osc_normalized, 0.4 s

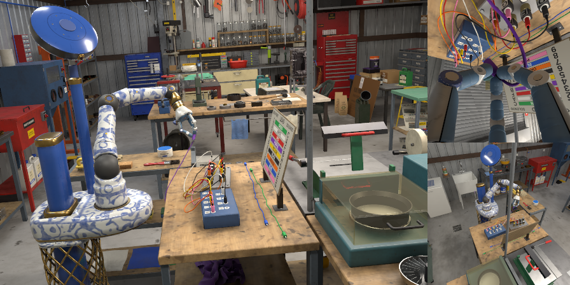R 446 279 1190, 42 -45 -79, 91 26 34, 8, tips 0 -18 147, 9 1 143, -8 1 143. Base. Camera 471 -1662 1685, 3 96 -27, 100 -6 -7

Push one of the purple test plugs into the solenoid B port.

[0.426, 0.384, -0.205, 0.522, -0.307, -0.059, 0.89, 0.000, 0.000, 0.000, 0.000, 0.000, 0.000, 0.000, 0.000, 0.000, 0.000, 0.000, 0.000]
